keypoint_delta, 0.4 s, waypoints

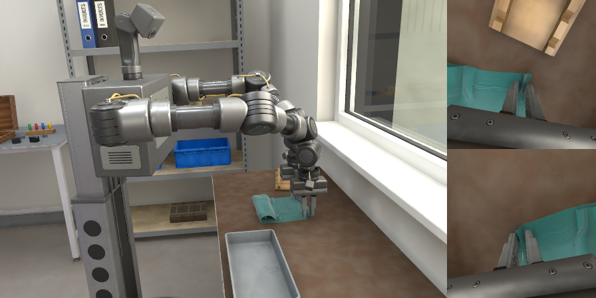R 253 567 1104, 0 100 0, -100 0 -4, 15. L 240 567 1243, 0 100 0, 100 0 4, 14. Base. Camera 581, -1 29 96, 100 5 0

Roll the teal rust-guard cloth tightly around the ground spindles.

R495504499489500501507500502 L494504500491501499505500500 B500500500
